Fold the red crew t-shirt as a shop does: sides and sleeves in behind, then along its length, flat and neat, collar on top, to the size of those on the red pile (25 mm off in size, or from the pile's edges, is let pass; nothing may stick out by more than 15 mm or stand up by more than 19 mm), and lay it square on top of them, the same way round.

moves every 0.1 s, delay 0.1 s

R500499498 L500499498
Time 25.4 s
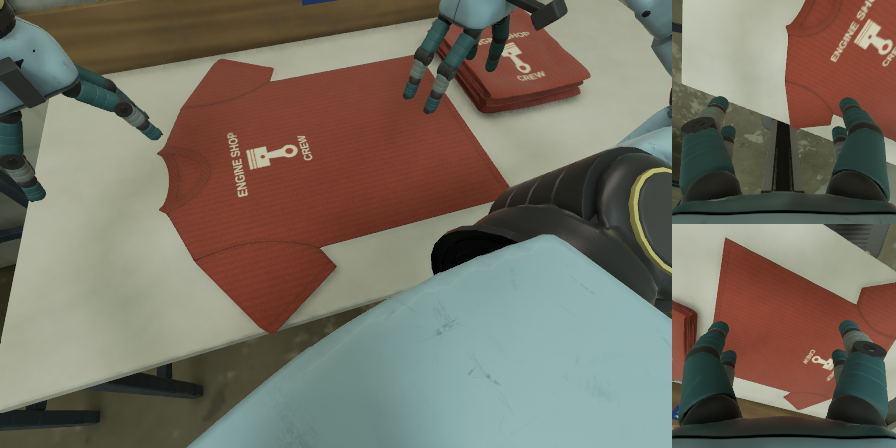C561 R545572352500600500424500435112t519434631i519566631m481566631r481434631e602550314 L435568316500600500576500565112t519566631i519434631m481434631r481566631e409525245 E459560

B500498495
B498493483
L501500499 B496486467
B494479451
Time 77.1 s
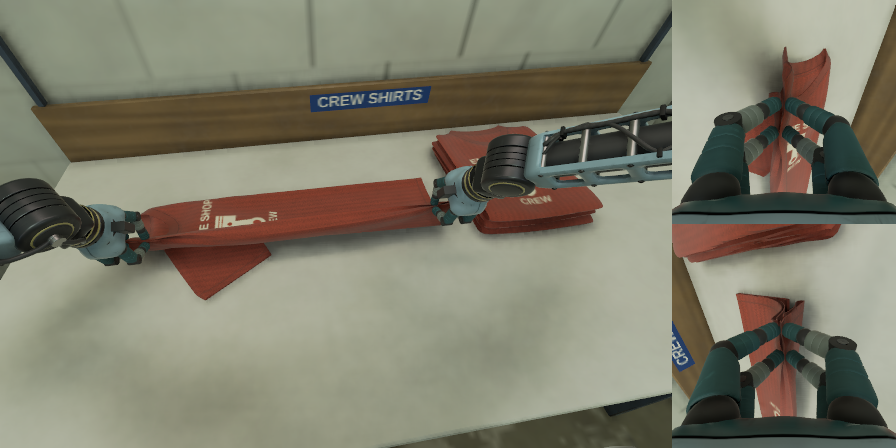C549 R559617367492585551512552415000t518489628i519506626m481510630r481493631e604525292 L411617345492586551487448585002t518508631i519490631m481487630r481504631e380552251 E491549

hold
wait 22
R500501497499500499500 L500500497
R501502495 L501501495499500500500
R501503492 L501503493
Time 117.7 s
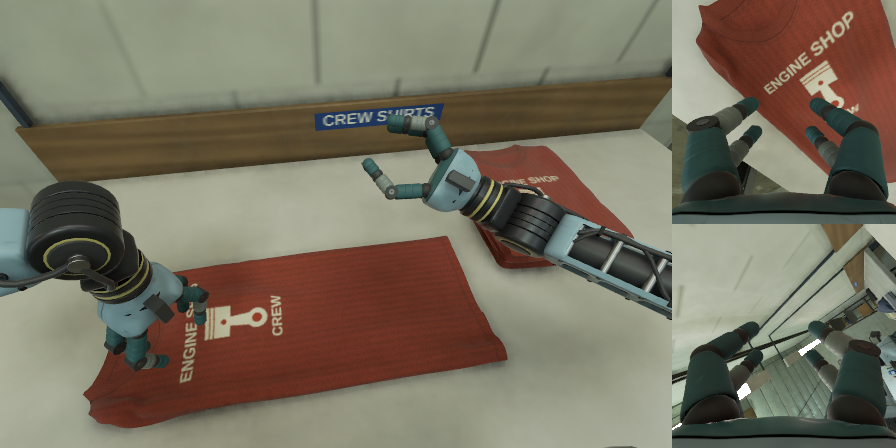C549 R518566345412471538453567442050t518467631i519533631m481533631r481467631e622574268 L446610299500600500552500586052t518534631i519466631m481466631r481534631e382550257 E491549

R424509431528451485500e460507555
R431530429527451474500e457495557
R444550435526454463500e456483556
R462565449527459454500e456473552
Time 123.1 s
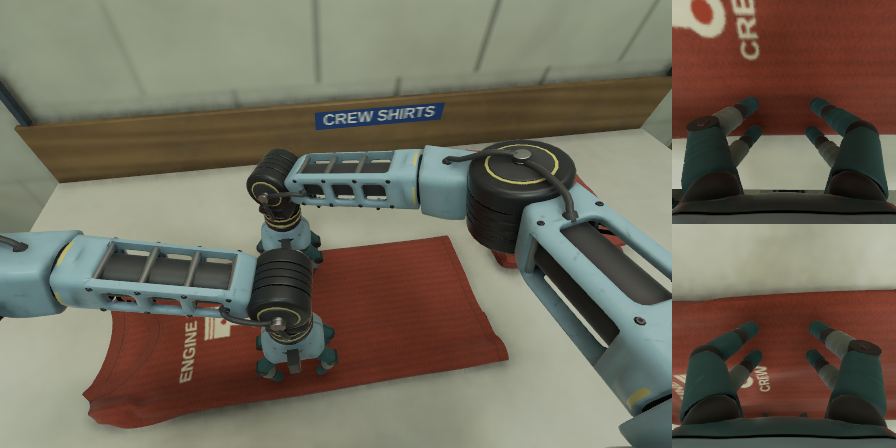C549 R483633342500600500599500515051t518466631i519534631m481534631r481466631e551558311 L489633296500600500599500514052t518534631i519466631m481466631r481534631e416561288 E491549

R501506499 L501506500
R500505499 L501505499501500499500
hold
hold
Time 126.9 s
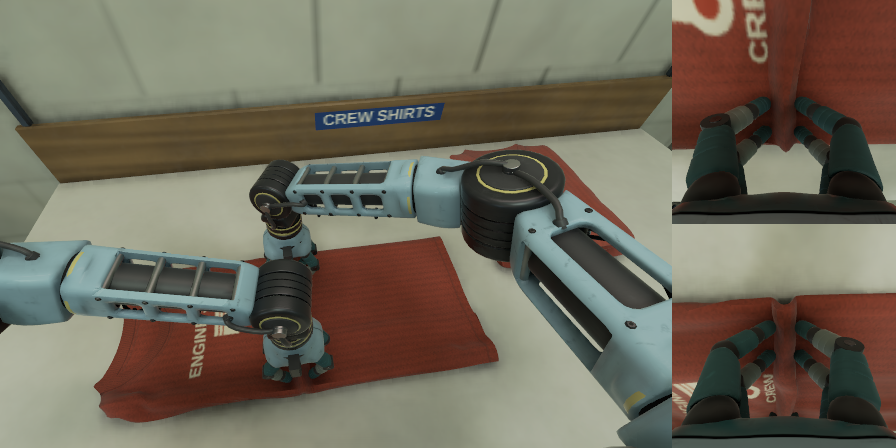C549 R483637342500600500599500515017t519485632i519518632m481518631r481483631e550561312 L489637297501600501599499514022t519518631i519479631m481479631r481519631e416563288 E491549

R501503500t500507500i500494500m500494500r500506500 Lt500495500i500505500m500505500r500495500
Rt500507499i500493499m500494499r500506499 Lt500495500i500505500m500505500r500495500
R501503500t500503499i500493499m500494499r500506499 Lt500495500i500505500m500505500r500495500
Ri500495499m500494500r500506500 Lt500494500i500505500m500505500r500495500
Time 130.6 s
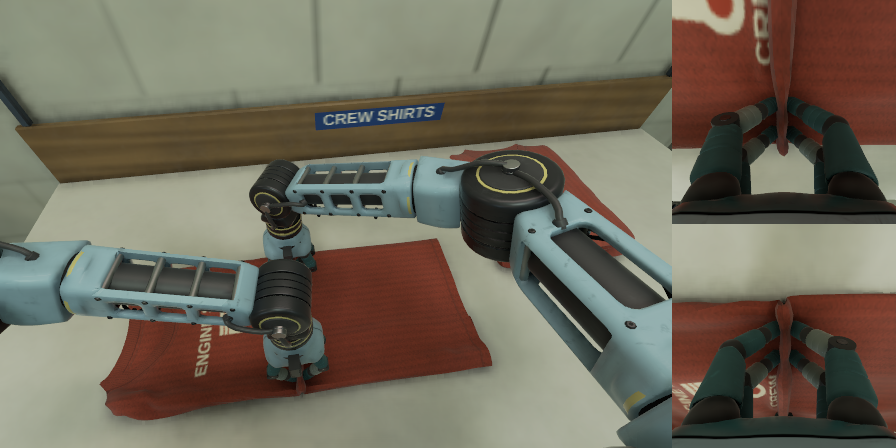C549 R483637342500600500599500515003t519492631i519511631m481511631r481491631e550561311 L489637297501600501599499514003t519507631i519489630m481488631r481508631e416563288 E491549

R501492500 L500492500
R501487499 L500487499
R501481499 L500482499500500501500
R500478499 L501479498
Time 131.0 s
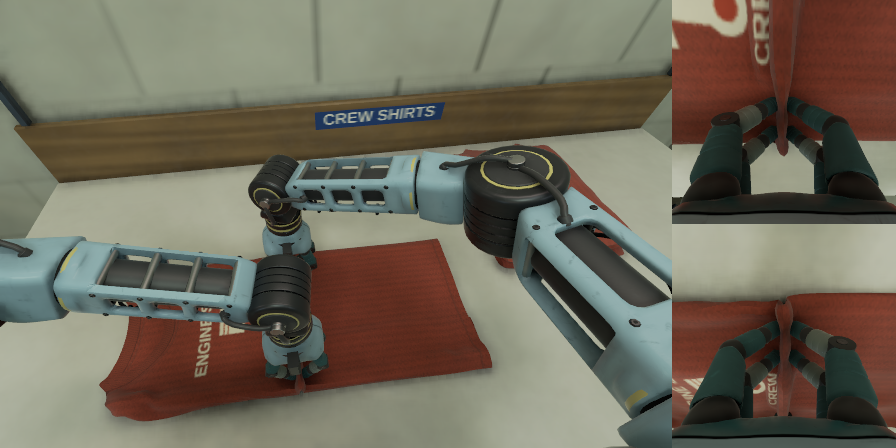C549 R483634341500600500599500515003t519492631i519511631m481511631r481491631e550559311 L489634297501600501599499514003t519507631i519489630m481488631r481508631e415562288 E491549

R500476499 L501477499
R500476499 L501476499
R501476499 L500476499
R501476499 L500476499
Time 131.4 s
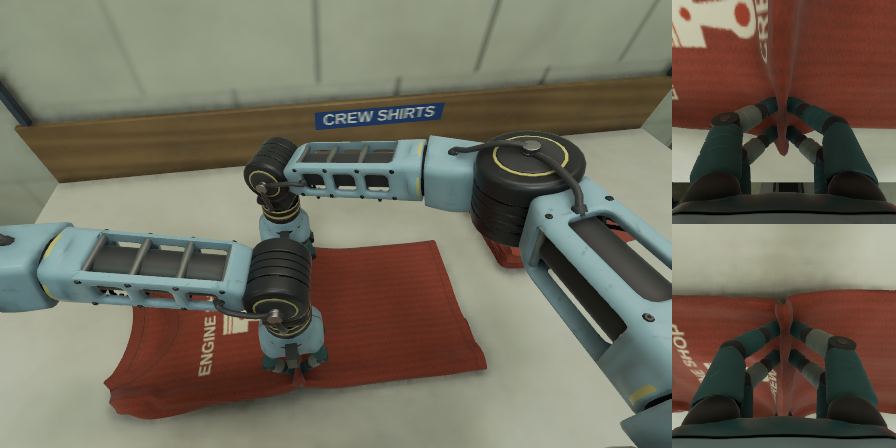C549 R483626342500600500599500515003t519492631i519511631m481511631r481491631e552556312 L489627297500600500599500514003t519507631i519489630m481488631r481508631e415559288 E491549

R501476499 L501476499
R501476499 L501476499
R500476499 L501476499
R500475499 L500476499
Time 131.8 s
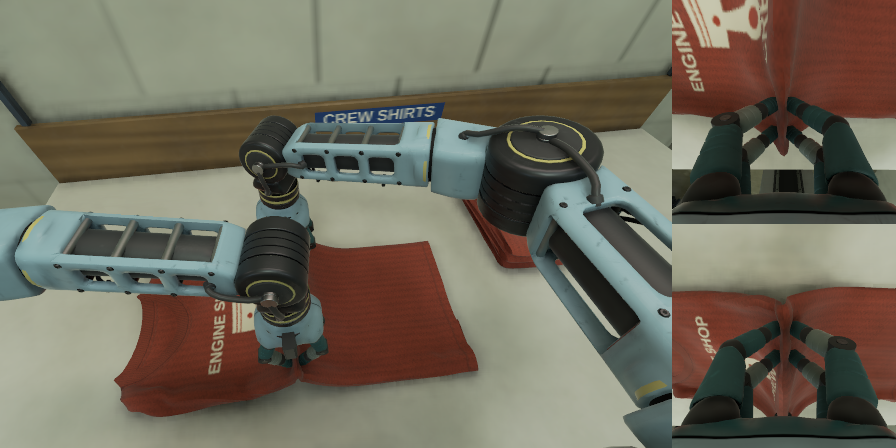C549 R483618342500600500599500515003t519492631i519511631m481511631r481491631e553552312 L489618297500600501599500514003t519507631i519489630m481488631r481508631e414555288 E491549

R500476499 L500476499
R500476499 L500476499
R501479499 L501479499
R501481500 L501482499
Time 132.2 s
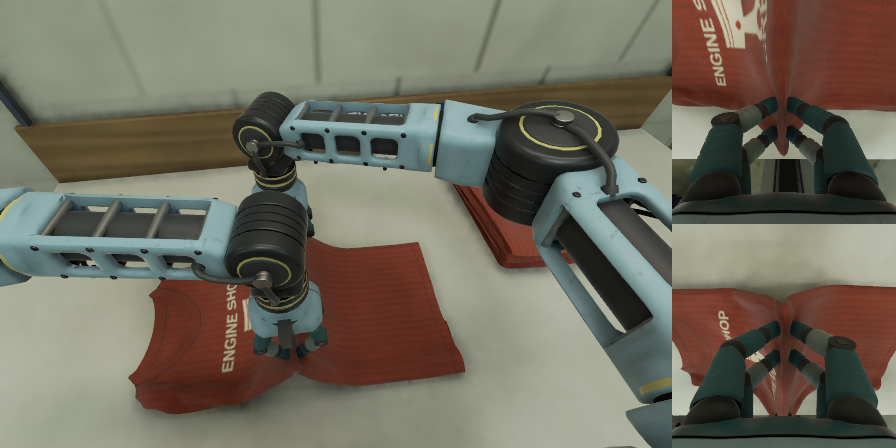C549 R483610342500600500599500515003t519492631i519511631m481511631r481491631e553548312 L489610297500600500599500514003t519507631i519489630m481488631r481508631e414551288 E491549

R501486499 L501486499499499501500
R500489499 L500489499
R500493499
hold
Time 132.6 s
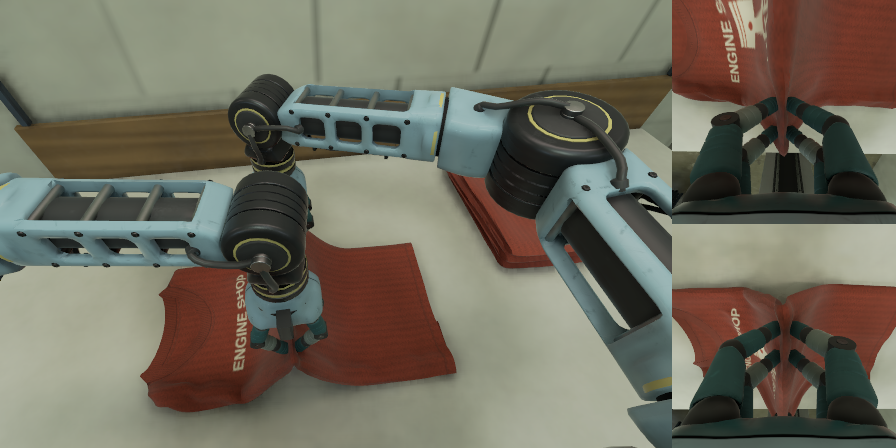C549 R483605342500600500599500515003t519492631i519511631m481511631r481491631e554545312 L489605297499600500599501515003t519507631i519489631m481488631r481508631e414549288 E491549

hold
hold
R501500499
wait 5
R500497499 L501497499
R500494499 L501494499
R500491499 L501491499
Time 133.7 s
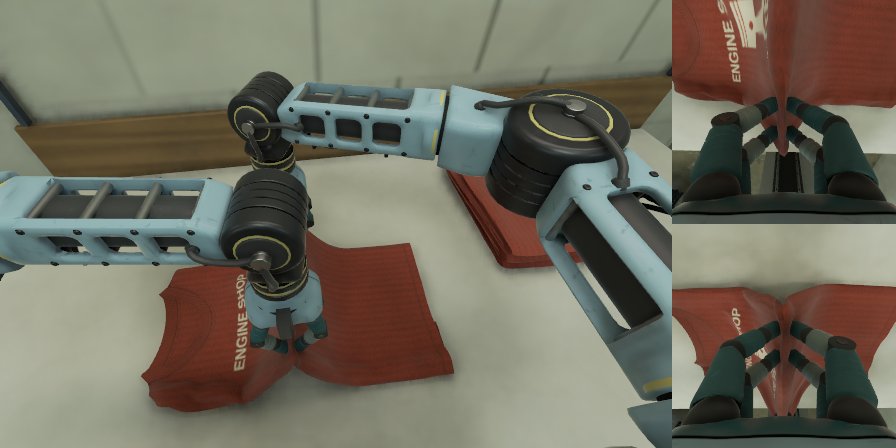C549 R483605342500600500599500515003t519492631i519511631m481511631r481491631e554545312 L489605297499600500599501515003t519507631i519489630m481488631r481508631e414548288 E491549

R501488499 L500488499
R501485499 L500485499
R501481499500501500500 L500481499
R500477499 L501478498
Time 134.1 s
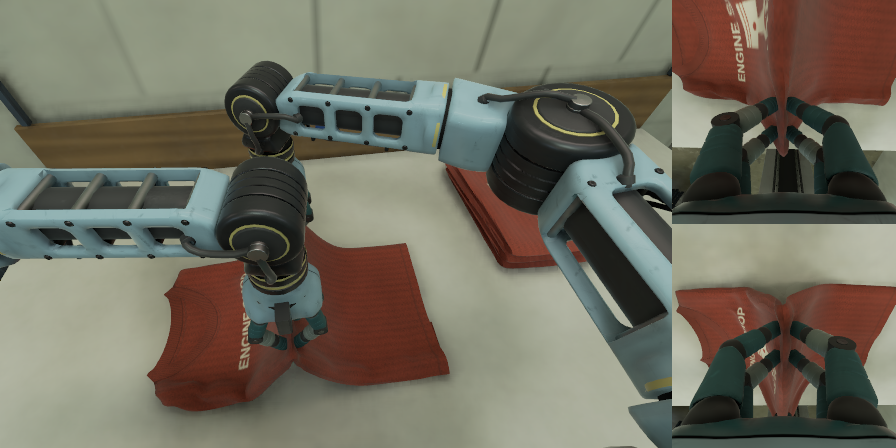C549 R483601342500600500599500515003t519492631i519511631m481511631r481491631e554544312 L489601297499600500599501515003t519507631i519489631m481488631r481508631e414547288 E491549

R500474498 L501475498
R500473498 L501473498500501500500
R501473498 L500473499e499484498
R501473499 L500473499e499485498
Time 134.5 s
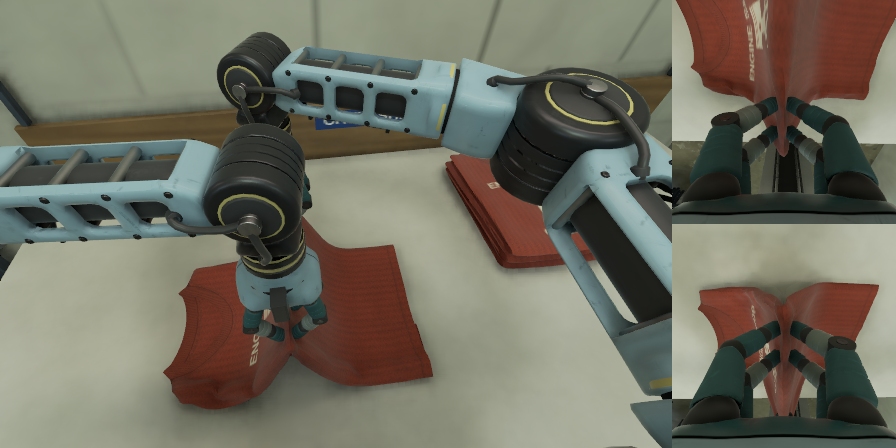C549 R483593342500600500599500514003t519492631i519511631m481511631r481491631e553540311 L490593296499600500599501515003t519507631i519489630m481488631r481508631e414543288 E491549

R500473499 L500473499
R500473499 L501473499500500500500
R500473499 L501473499
R501472499 L501473499
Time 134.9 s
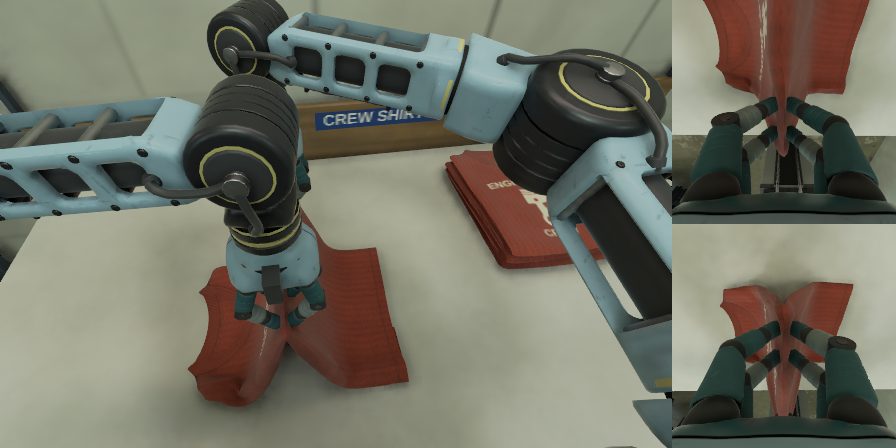C549 R483584342500600500599500514003t519492631i519511631m481511631r481491631e553536311 L489584296500600500599500514003t519507631i519489630m481488631r481508631e415538287 E491549

R501472499 L501473498
R501472498 L501473499
R500473498 L500473499501500500500
R500473499 L500473499e501482495
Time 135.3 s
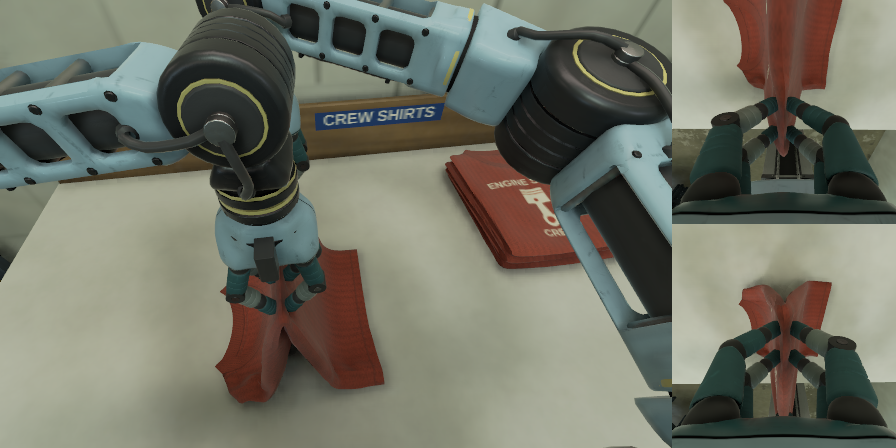C549 R483575342500600500599500514003t519492631i519511631m481511631r481491631e552532309 L490575296500600500599500514003t519507631i519489630m481488631r481508631e416534287 E491549

R500473499 L500472499e501477493
R501472499 L500472499500500500500e501476492
R501472498 L501472499
R501473499 L501473498e502482493
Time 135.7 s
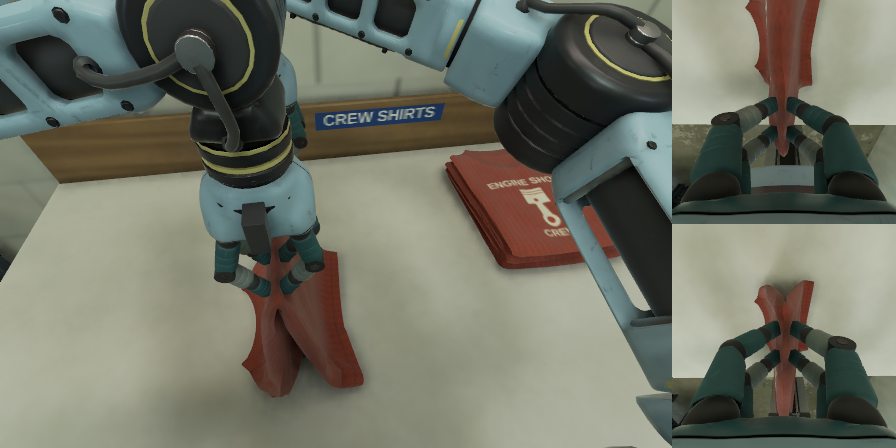C549 R483566342500600500599500514003t519492631i519511631m481511631r481491631e550528308 L489566297500600501599500514003t519507631i519489630m481488631r481508631e416527285 E491549

R501474499 L501474499e502481492
R501475499 L500475499e502482492
R500477498 L500477499e503486494
R500481498 L501481498e503488495
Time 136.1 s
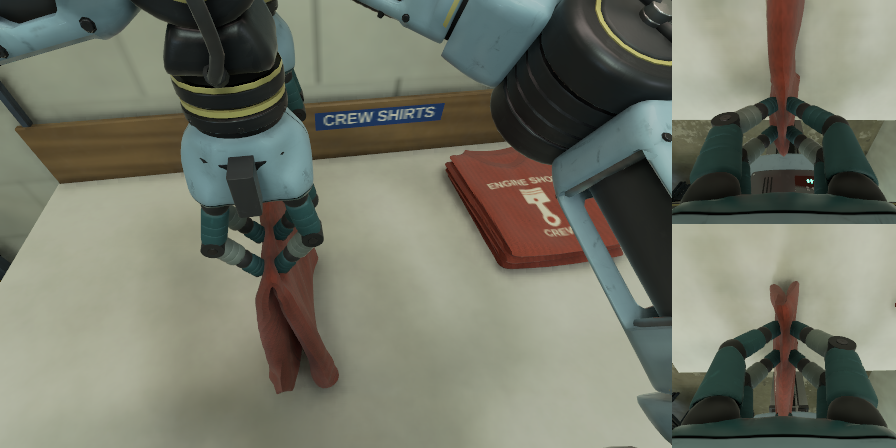C549 R483557342500600500599500514003t519492631i519511631m481511631r481491631e547524306 L489557297500600500599500514003t519507631i519489630m481488631r481508631e417521282 E491549

R501484499 L501484498e502488494
R501488499 L501488499e501489494
R501491499 L501491499e500490494
Le500494496
